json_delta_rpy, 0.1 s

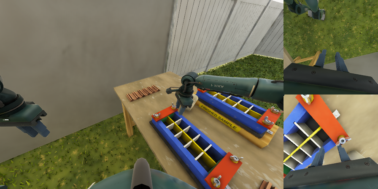R 512 -228 105, 0 0 -100, 100 7 0, 42. L 299 368 215, -1 0 -100, -2 100 0, 30. Base. Head 0 38. Camera 116 0 533, 79 0 -62, 0 -100 0

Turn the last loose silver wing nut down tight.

{"right": {"position": {"x": -1.7, "y": 8.5, "z": 0.1}, "rotation": {"roll": 0.0, "pitch": -0.1, "yaw": 4.9}}}
